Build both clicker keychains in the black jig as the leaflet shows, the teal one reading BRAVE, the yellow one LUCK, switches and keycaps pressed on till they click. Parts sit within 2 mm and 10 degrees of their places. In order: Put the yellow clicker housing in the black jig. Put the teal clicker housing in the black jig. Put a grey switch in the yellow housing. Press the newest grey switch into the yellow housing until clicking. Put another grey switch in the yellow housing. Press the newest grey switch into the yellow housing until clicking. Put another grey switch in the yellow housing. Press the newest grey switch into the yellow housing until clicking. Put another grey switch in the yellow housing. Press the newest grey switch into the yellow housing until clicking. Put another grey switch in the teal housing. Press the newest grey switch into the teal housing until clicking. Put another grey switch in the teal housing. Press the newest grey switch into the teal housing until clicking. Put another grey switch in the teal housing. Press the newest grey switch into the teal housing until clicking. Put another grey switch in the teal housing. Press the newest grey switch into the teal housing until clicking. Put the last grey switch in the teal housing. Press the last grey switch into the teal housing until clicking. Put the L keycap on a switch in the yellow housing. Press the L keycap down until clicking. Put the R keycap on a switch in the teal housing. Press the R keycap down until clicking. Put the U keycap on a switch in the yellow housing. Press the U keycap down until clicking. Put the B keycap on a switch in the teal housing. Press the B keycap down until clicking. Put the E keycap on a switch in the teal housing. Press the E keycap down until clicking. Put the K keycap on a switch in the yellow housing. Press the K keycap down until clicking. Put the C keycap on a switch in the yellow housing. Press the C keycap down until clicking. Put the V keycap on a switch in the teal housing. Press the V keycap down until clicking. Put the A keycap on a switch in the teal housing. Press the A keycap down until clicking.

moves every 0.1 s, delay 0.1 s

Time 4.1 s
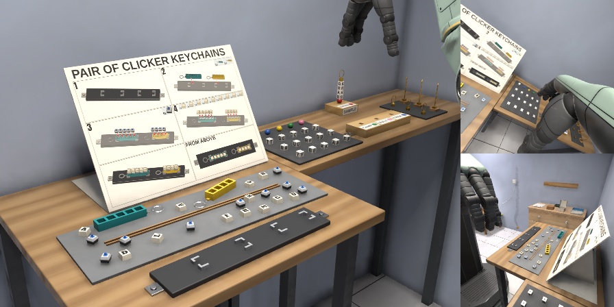C521 R574544523500600500448500585115t519487648i527625649m505626650r484626645e601544435

hold
B495500500
B484500500
B472500500
B467500500
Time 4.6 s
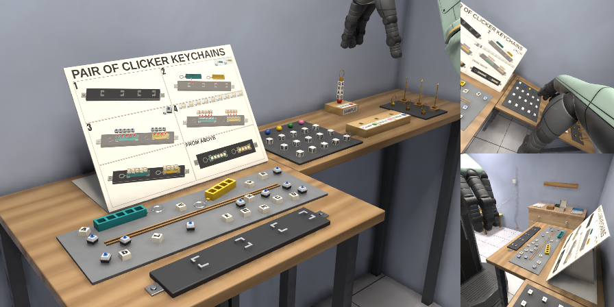C521 R576545520500600499448501585115t519487648i527625649m505626650r484626645e602543433

B473500500
B486500500
hold
hold
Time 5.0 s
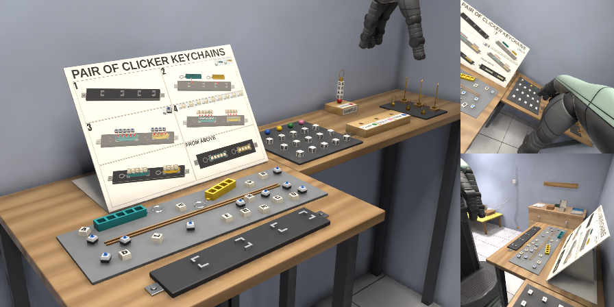C521 R582544510500600500448499585115t519487648i527625649m505626650r484626645e608544423

hold
hold
hold
hold
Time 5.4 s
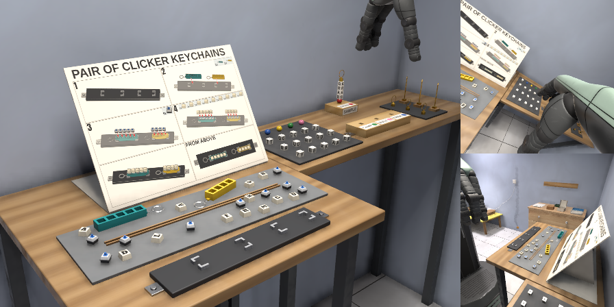C521 R581544510500600500448500585115t519487648i527625649m505626650r484626645e608543423

hold
hold
R500504500e500505500
R501511498e500512500
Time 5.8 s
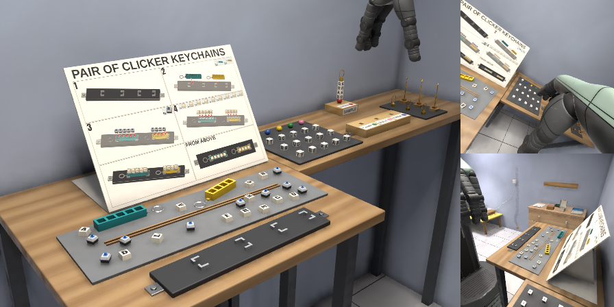C521 R581545511500600500448500585115t519487648i527625649m505626650r484626645e608544423

R500518499e500518500
R500519501e500520501
R500515501e500516501
hold
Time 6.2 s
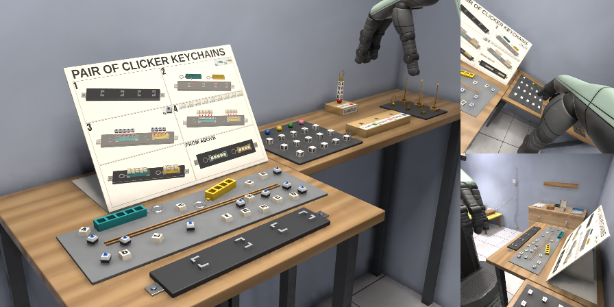C521 R581552511500600500448500585115t519487648i527625649m505626650r484626645e608550423

hold
R500500499
hold
hold
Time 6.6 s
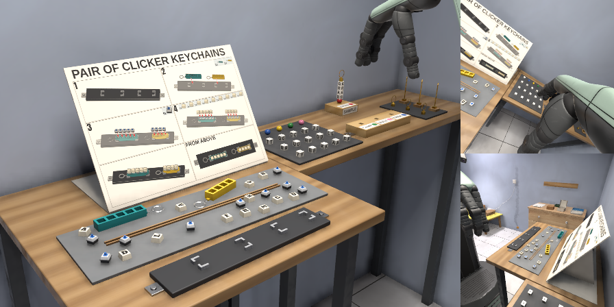C521 R581553511500600500448500585115t519487648i527625649m505626650r484626645e608552423

hold
Ri499500500m500492500r500498500
Ri496500500m500469494r500477500
Ri494500499m501441472r501439484
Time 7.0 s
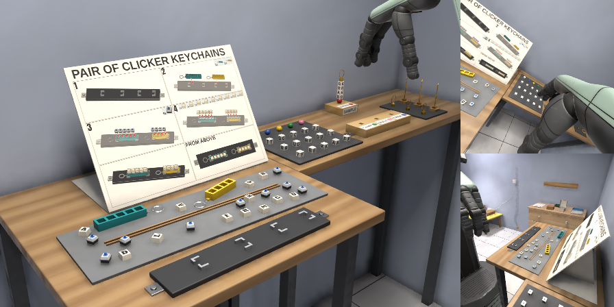C521 R581553511500600500448500585113t519487648i526625649m505613649r484619646e608552423

Ri494500499m502440447r502428449
Rm502464454r502453438
Rm501488475r502485455
Rm501497492r501498486
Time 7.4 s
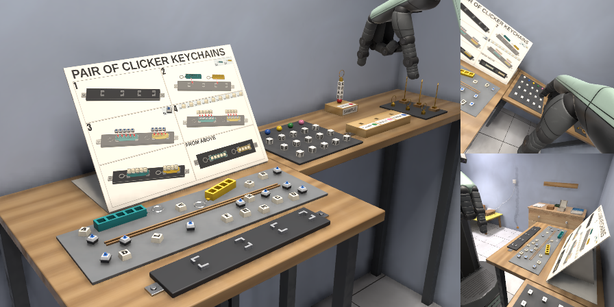C521 R581553511500600500448500585083t519487647i520625648m507554598r486548590e608552423

Rm501499493r501500495
hold
R497500500t500502501i500491502m500500497r500501497
R492501498500499500500t500506501i500487502
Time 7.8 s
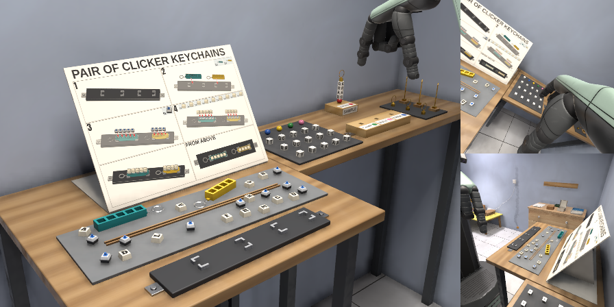C521 R581553511500600500448500585081t519487648i520623649m508553590r487548580e608552423

R483504496500498500500t500509501i500486501
R472509494500497500500t500511501i500489500
R460515492500496500500t500509501i500490500
R451520489500495500500t500506499i500490500
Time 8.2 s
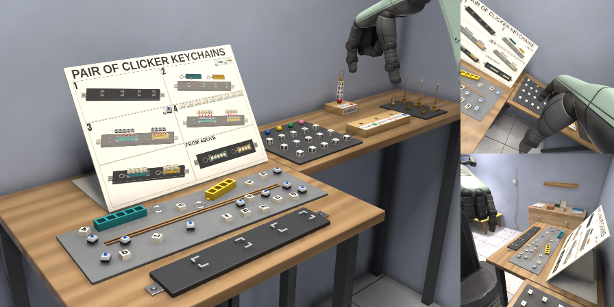C521 R571556509500600500445500583062t520499651i520607650m508553590r487549580e605553422

R444525488500494500500t500505498i500489500
R439529487501494501500t500507499i500489500
R436532486501494501500t500509500i500489500
R434534486500493501500t500510500i500489500
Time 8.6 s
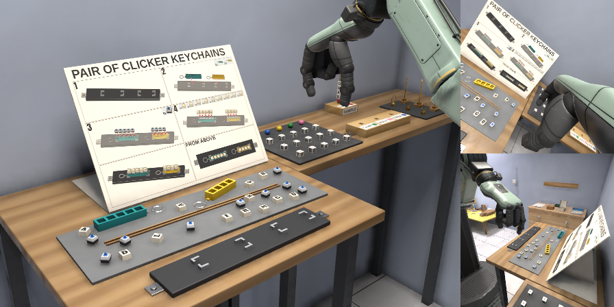C521 R546568503501600500438501578047t520507649i520593650m508553590r487549580e599554416

R434536486500493501500t500511500i500494500
R435537486501493501500t500511500i500495500
R439537487501494501500t500511500i500496500
R445535489501495502500t500511500
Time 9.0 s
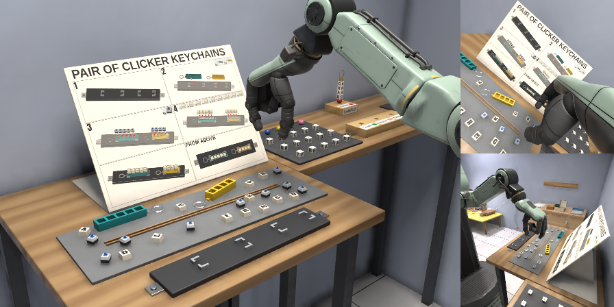C521 R517584497501600499430501571030t520520649i520585650m508552590r487549580e591553414

R454533490501495502500t500501500
R464531492500496501500t500507499i501490498m500500498r500500498
R474527495500497501500t500501500i500499500m500500501r500500501
R486523498t500504500m500500501r500500501
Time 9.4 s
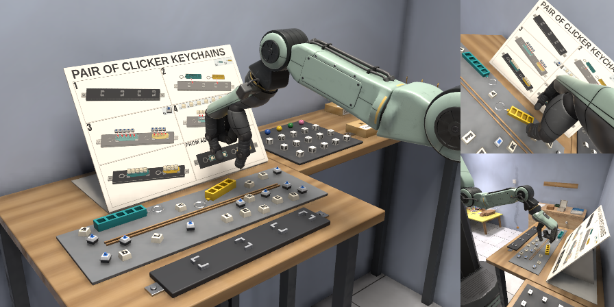C521 R498599492502600499425502566017t520529648i521577649m508552589r487549579e582551415

R494518499t500505499i500498499m500500499r499500500
R499512500t500502500i499502500m500500499r500500499
R501507501501500501500m499500500r501500500
R501503501m500500501r500500501
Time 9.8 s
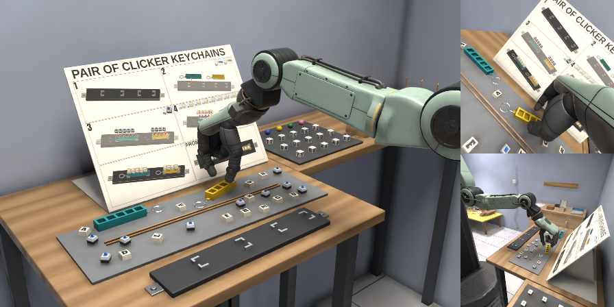C521 R496605492501600500425501566015t520531648i520579649m508552589r486548579e582551415

hold
hold
hold
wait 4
R500505500
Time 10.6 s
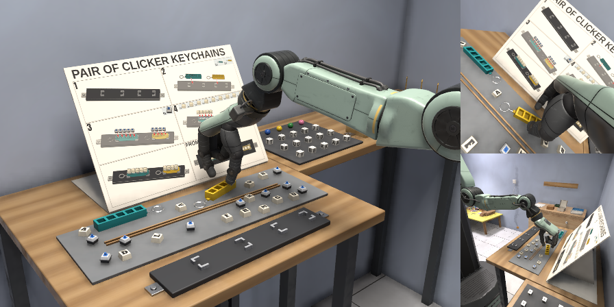C521 R496606492500600500425500566018t520530649i520582650m508552590r486549580e582551415

R500510500
R500511500
R500509500
R500506500
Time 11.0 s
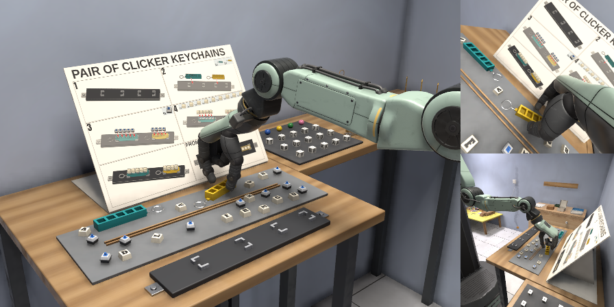C521 R496609492500600500425500566018t520530649i520582650m508552590r486549580e582551415

R500503499t500502500i500499500
R500501500t500505500i501496500
Rt500505500
Rt500504500i500496500
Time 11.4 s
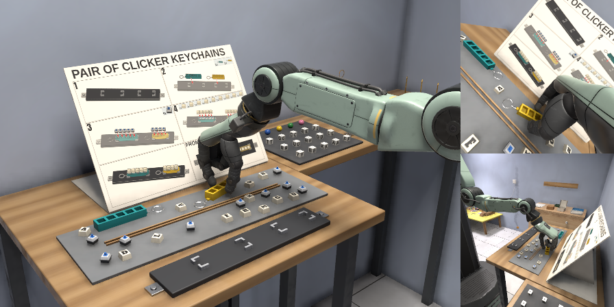C521 R496611492500600500425500566012t520534649i521579650m508552589r486549580e582551415

Rt500504500i500496500
Ri500496500
Rt500504500i501496500
Rt500502499i500498499
Rt501506498i501494498m500500498r500500497
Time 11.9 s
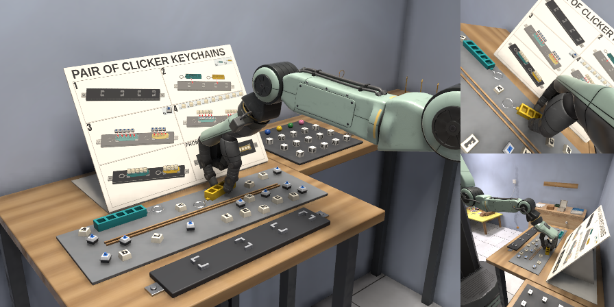C521 R496611492500600500425500566008t520537649i521575650m508552589r486549580e582551415

Rt501511497i502489497m500499496r500500496
Rt501512497i502489497
R500498500i501489497m500500496r500500497
R501496499t501512497m500500496r500500497
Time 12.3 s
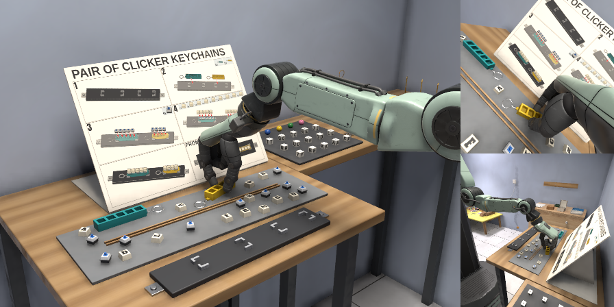C521 R496611492500600500425500566006t520538648i522574650m508552586r486549577e582551415

R507492493499501500500i501489497m500500496r500500497
R514488485498503499500m500500496r500501497
R524484475497506499500m500500496r500501497
R532480467496507498500
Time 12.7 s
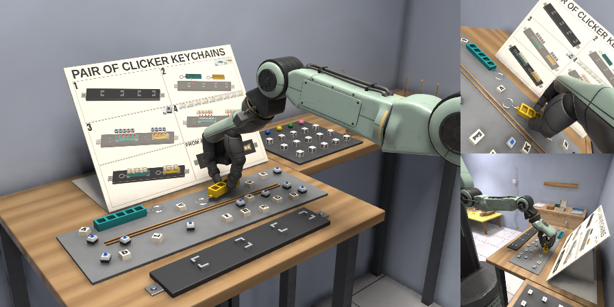C521 R499607489501600499426501567005t520539648i521575650m508552581r486549573e585552412

R540484460495508497500m500500497r500501497
R543491456494510497500
R542502457494510497500m500501498r500501497
R538512461494508498500
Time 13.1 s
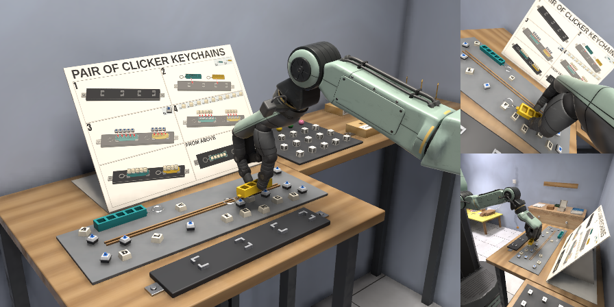C521 R516601472502600493436507576006t520539648i521575650m508552577r486550569e598558398

R530515470495506498500
R521514480496504498500
R510509489
R503503496499501499500
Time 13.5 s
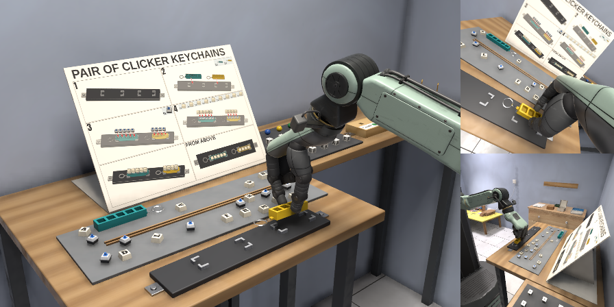C521 R529606459503599486444513582006t520539648i521575650m508553576r486551567e610560387

hold
hold
R500503500499499500500
R501505501498499500500
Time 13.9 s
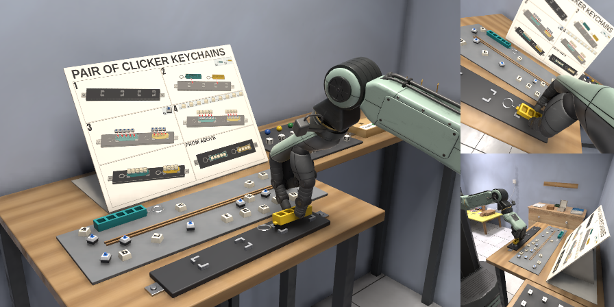C521 R530606458504599485445514582006t520539648i521575650m508553576r486551567e611560386

R502503502
R502501502500500499500
R500502501502500497500
R499502499504500495500
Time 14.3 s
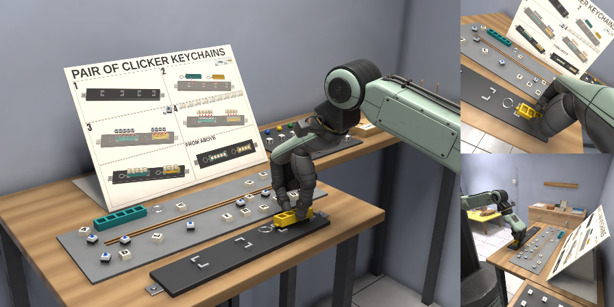C521 R531608458505599484444516581006t520539648i521575650m508553576r486551567e610560387

R499502499504500497500
R499501500504500500500
R501501499506500505500
R503502497509500508500
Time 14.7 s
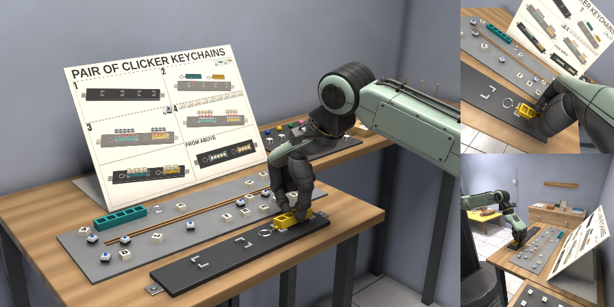C521 R530609458508599490445513582006t520539648i521574650m508553576r486551567e610560386

R502502498507500506500
R501502499
R500502500
hold
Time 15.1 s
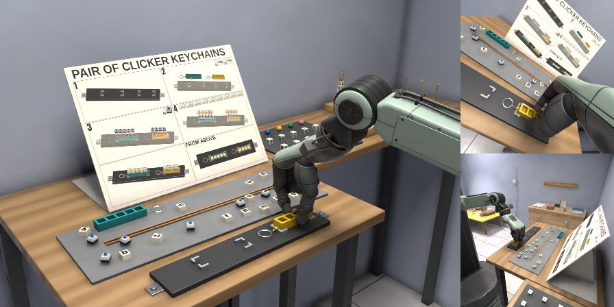C521 R531609458500600498444502583006t520538648i521574650m508553576r486551567e616560381

hold
hold
Rt500506498i501494498
Rt500499500i500499500
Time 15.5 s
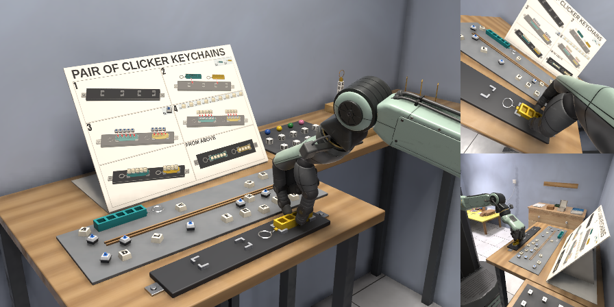C521 R531610458501600498444502583006t520538648i521574650m508553576r486551567e617560381

Ri500501500
hold
Rt500499500i500501500
Ri500501500
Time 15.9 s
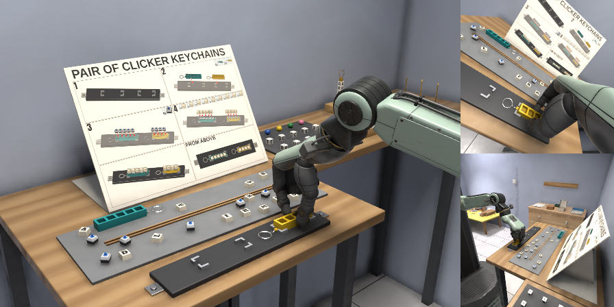C521 R531610458501600498444502583009t520536649i521576650m508553576r486551567e617560381

Rt500495500i499505500m500500501r500500501
Rt500494500i499506500m500498504r500498506
Ri499504500m500499508r501497508
Rt500498500m500500506r500498508
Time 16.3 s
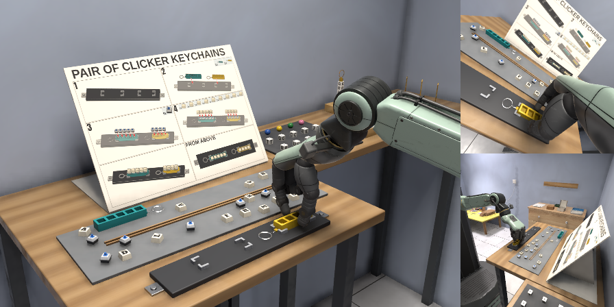C521 R531610458501600498444502583016t520531649i520581650m508552579r486549571e617560381

Rm500500504r500500506
Rm500500503
R500499500r500500502
R500497500m500500503r500500501
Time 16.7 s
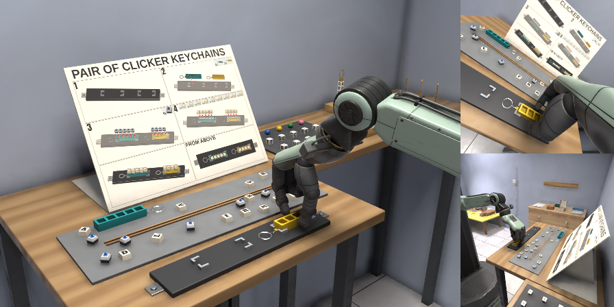C521 R531609458501600498444502583017t520530649i520582650m508552586r486548579e617560381

R499494500m499500503r500500501
R497491500
R489492501m500501502
R477494502
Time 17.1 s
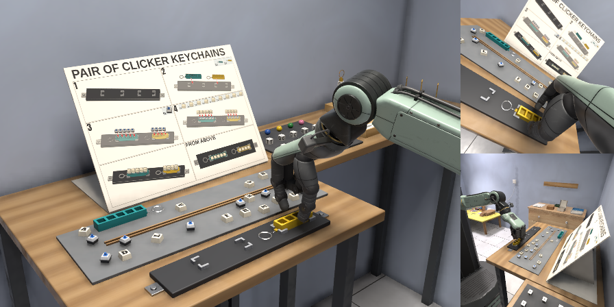C521 R530607458500600498444502583017t520530649i520582650m508551588r486548580e616560381

R463497502
R451500502500500500500
R441500503
R434499503501501501500
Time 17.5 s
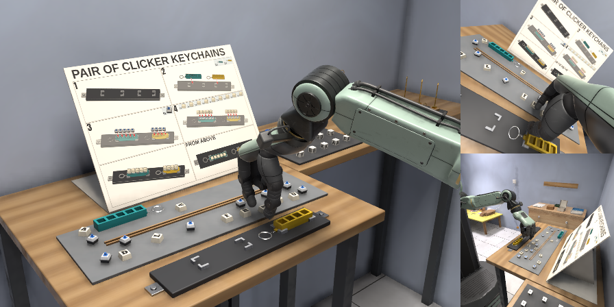C521 R512606459501600498444502583018t520530649i520582650m508552589r486548580e606560389

R431499503
R431499503
R434499503
R440499503
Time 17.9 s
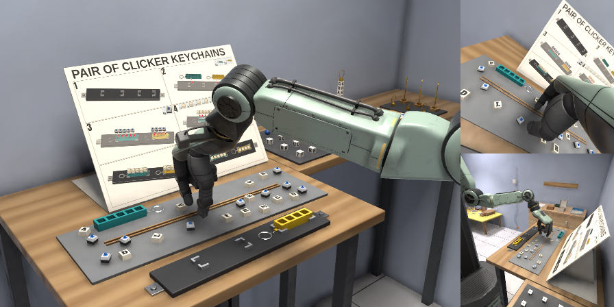C521 R481606460501600499445501584018t520530649i520582650m508552589r486548580e582554400

R446499503501501501500
R451499503
R456499502
R467499502
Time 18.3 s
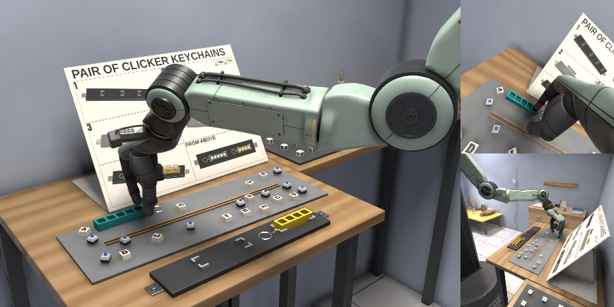C521 R456606461501600500446501584018t520530649i520582650m508552589r486548580e555540407

R478500502
R489500501
hold
hold
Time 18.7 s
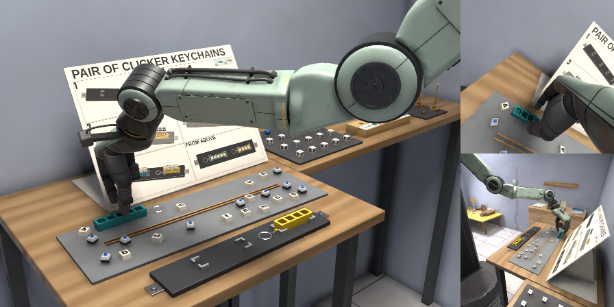C521 R449605461501600500446501584018t520530649i520582650m508552589r486548580e549535409

hold
R500505501
R500510501
R501511500
